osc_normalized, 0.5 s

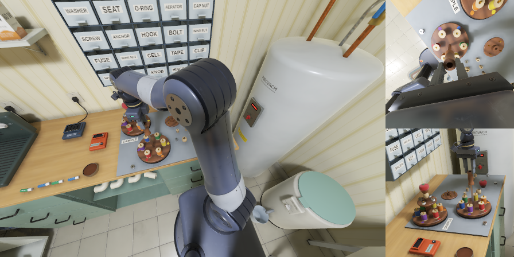R 453 288 242, -1 0 -100, 98 -21 -1, 29. Base. Camera 22 146 700, 61 -13 -78, -20 -98 1

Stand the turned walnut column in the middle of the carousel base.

[0.000, 0.002, -0.470, 0.000, 0.000, 0.000, 1.00, 0.000, 0.000, 0.000]
